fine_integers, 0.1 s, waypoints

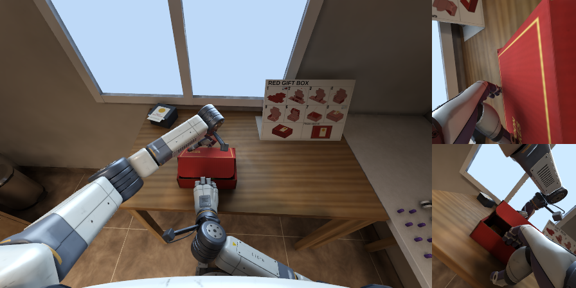R 398 53 89, 41 5 -91, 91 10 41, 71, tips 15 4 125, 21 90 125, 4 90 125, -13 91 122, -27 92 108. L 613 67 105, -3 62 -78, -62 60 50, 96, tips 12 13 122, 21 -106 124, 4 -106 125, -13 -106 121, -28 -103 103. Base. Head 0 50. Camera 126 0 709, 64 0 -77, 0 -100 0
39777,5276,8930,18862,21033,4619,7137,1506,372,12451,2092,9030,12514,398,8990,12514,-1284,9094,12154,-2740,9237,10794,61319,6740,10452,-9410,26412,9331,9600,1155,1253,12245,2097,-10574,12412,371,-10641,12491,-1261,-10649,12141,-2797,-10306,10297,0,0,0,2,8715

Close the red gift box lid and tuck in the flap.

41984,5243,8599,18204,20478,5540,7346,1509,386,12453,2096,9023,12516,409,9458,12466,-1287,9136,12159,-2729,9236,10794,60907,7090,10183,-9706,26364,9307,9600,2122,1335,12254,2340,-10527,12392,378,-10607,12524,-1249,-10573,12179,-2826,-10423,10191,60,-27,-5,1,8683
